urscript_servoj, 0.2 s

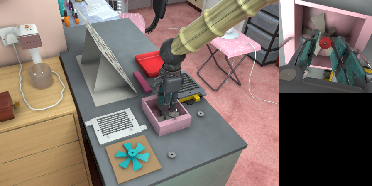R joints 146 1 7 106 -8 -40 129, 722 -164 71, 0 0 -100, 88 -47 0, 36. Torso joints 505. Base. Camera 331 394 705, 52 -55 -65, -71 -70 2
servoj([2.5535, 0.0189, 0.1288, 1.8584, -0.1320, -0.7029, 2.2595])
rq_move(174)
set_torso([0.505])
set_base([0.000, 0.000, 0.0000])

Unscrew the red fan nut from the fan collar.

servoj([2.5424, 0.0179, 0.1272, 1.8604, -0.1311, -0.6895, 2.2571])
rq_move(255)
set_base([0.000, 0.000, 0.0005])
